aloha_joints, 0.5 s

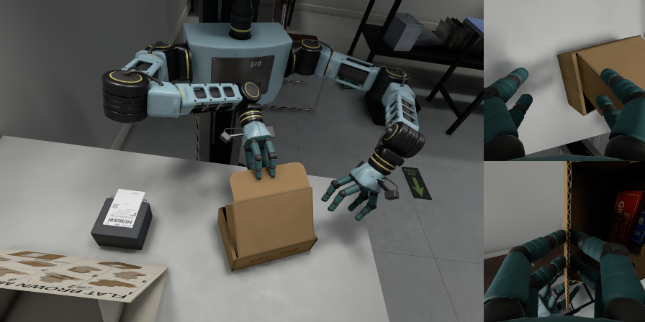R joints 108 25 -102 135 -144 98 109, 462 -26 223, 91 3 -41, -41 -1 -91, 0, tips 18 -3 129, 19 9 130, -19 9 129, -19 -3 129. L joints 91 54 -84 91 -74 69 -63, 561 174 161, 21 -47 -85, -20 -88 44, 83, tips 18 50 131, 19 -50 131, -19 -50 131, -19 50 131. Torso joints 602. Base. Camera 855 -255 770, -61 25 -75, 26 96 11
[1.582, 0.934, -1.462, 1.590, -1.297, 1.207, -1.097, 0.74, 0.018, 0.050, 0.131, 0.019, -0.050, 0.131, -0.019, -0.050, 0.131, -0.019, 0.050, 0.131, 1.880, 0.428, -1.773, 2.348, -2.507, 1.707, 1.909, 0.00, 0.018, -0.003, 0.129, 0.019, 0.009, 0.130, -0.019, 0.009, 0.129, -0.019, -0.003, 0.129, 0.602, 0.000, 0.000, 0.000]

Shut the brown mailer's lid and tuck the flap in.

[1.337, 0.494, -1.277, 0.839, -0.866, 1.279, -1.859, 0.75, 0.018, 0.049, 0.131, 0.019, -0.050, 0.131, -0.019, -0.050, 0.131, -0.019, 0.049, 0.131, 1.881, 0.426, -1.773, 2.350, -2.508, 1.710, 1.910, 0.00, 0.018, 0.015, 0.119, 0.019, -0.025, 0.105, -0.019, -0.023, 0.106, -0.019, 0.025, 0.109, 0.602, 0.000, 0.000, 0.000]
